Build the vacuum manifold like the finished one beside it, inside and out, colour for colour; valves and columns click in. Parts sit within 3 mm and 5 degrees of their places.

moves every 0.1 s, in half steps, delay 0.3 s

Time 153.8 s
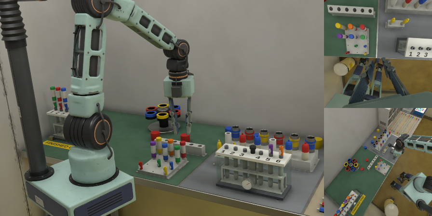C519 R500643615501600500597499476030e445525565

R468590515
R483584507
R493564502e519520550
R498544499
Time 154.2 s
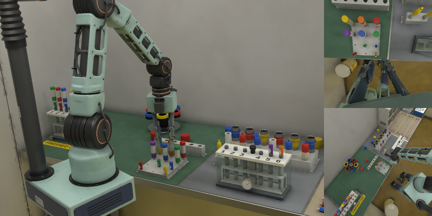C519 R485660620501600499597499476030e445526571

R500522500
R502508501
hold
hold
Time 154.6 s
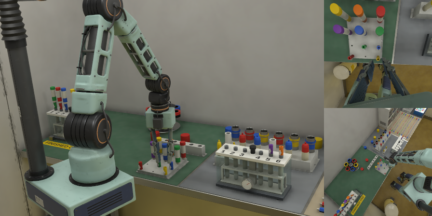C519 R484673621500600500597500476030e449530582

hold
R500504500
R500510500
R501520498
R501528498
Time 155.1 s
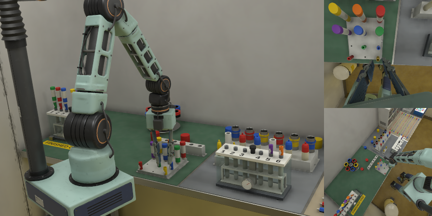C519 R484673621500600500597500476030e450531583

R500528500
R499522502
R500512500
hold
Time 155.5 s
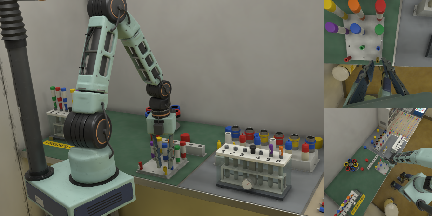C519 R484677621500600500597500476030e452533586

hold
R500500500500500500470
hold
hold
hold
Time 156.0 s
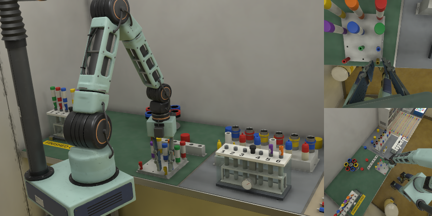C519 R484680621500600500597500476030e454534588

hold
hold
hold
hold
